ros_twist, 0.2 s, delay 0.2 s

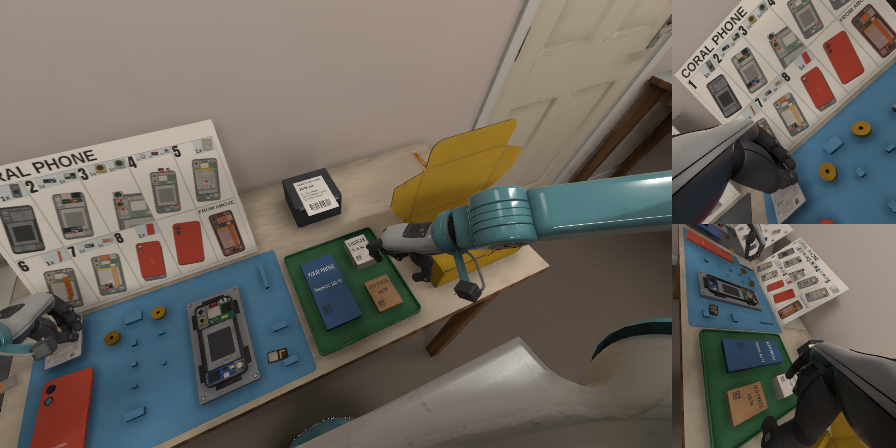R 335 -240 108, 0 -3 -100, 82 58 -2, 40, tips 15 9 115, 15 84 116, 6 43 74. L 466 332 65, 0 0 -100, -100 -3 0, 1, tips 15 -40 125, 21 -55 125, 4 -56 125. Base. Head -23 52. Camera 127 -29 587, 57 -24 -78, -39 -92 0

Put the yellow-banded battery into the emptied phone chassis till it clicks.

right_twist: {linear: {x: 0.000, y: 0.000, z: 0.000}, angular: {x: 0.00, y: 0.00, z: 0.00}}
right_gripper: {position: 0.040}
right_thumb: {thumb_x: 0.000, thumb_y: 0.000, thumb_z: 0.000}
right_index: {index_x: 0.000, index_y: 0.000, index_z: 0.000}
right_middle: {middle_x: 0.000, middle_y: 0.000, middle_z: 0.000}
left_twist: {linear: {x: 0.016, y: 0.045, z: 0.005}, angular: {x: 0.00, y: 0.00, z: 0.04}}
left_gripper: {position: 0.033}
left_thumb: {thumb_x: 0.000, thumb_y: 0.055, thumb_z: -0.002}
left_index: {index_x: 0.000, index_y: -0.055, index_z: 0.000}
left_middle: {middle_x: 0.000, middle_y: -0.057, middle_z: 0.000}
cmd_vel: {linear: {x: 0.000, y: 0.000}, angular: {z: 0.00}}
head: {pan: 0.00, tilt: 0.00}
